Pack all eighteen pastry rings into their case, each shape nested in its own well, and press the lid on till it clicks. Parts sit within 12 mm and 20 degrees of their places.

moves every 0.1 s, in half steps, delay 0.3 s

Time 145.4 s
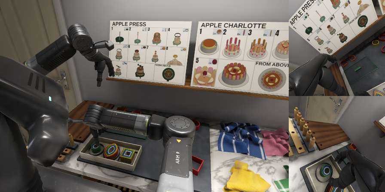C529 R445640406497600500481499598056t515512624i524582626m507582625r490541564l479539558e528595354 L454577429500600500470500405096t515512623i523394624m506394625r490460566l479461560e381566385

R594490539502514500500
R596492540502514500500
R596492540502512500500
R596492540502512500500e536494481
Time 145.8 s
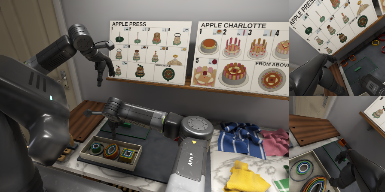C529 R465637415497600502492498600056t515512624i524582626m507582625r490540566l479539559e540593350 L455577429500600500470500405096t515512623i523394624m506394625r490460566l479461560e381566385

R596494540501514498500e531492482
R594496541503514497500e527498483
R596498540504514499500e523502486
R594502539502514500500
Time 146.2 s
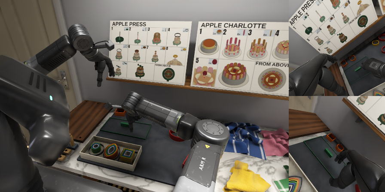C529 R483636423498600503500497600056t515512624i524582626m507582625r490540566l479539559e546593346 L455577430500600500470500405096t515512623i523394624m506394625r490460566l479461560e381566385

R594502539502514500500
R596504540502514500500
R596506540503514497500
R594506541503512497500
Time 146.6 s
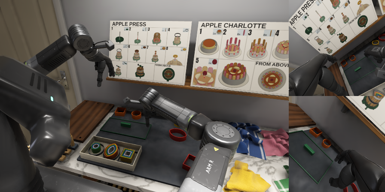C529 R506637433499600504511496599056t515512624i524582626m507582625r490540566l479539559e552593342 L455577429500600500470500405096t515512623i523394624m506394625r490460566l479461560e381566385

R592508539501512498500
R592510539502514500500e486500510
R580510534504512499500
R569510528503510497500
